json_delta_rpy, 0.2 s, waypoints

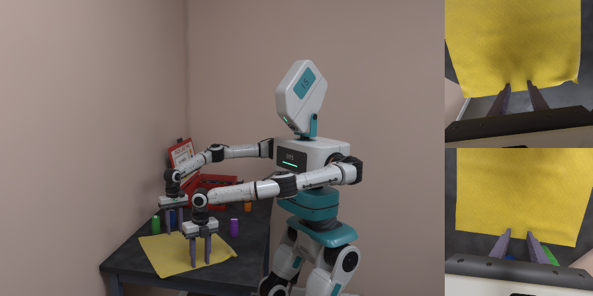R 607 -239 14, 0 4 -100, 100 -2 0, 44. L 610 64 14, 0 -4 -100, -100 1 0, 45. Base. Camera 1053 1092 669, -45 -87 -19, -89 46 0

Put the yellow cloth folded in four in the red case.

{"right": {"position": {"x": 0.1, "y": 1.1, "z": -5.0}, "rotation": {"roll": 0.0, "pitch": 0.1, "yaw": 0.0}, "grip": 0.27}, "left": {"position": {"x": 0.6, "y": -1.3, "z": -4.0}, "rotation": {"roll": 0.0, "pitch": 0.2, "yaw": 0.4}, "grip": 0.26}}
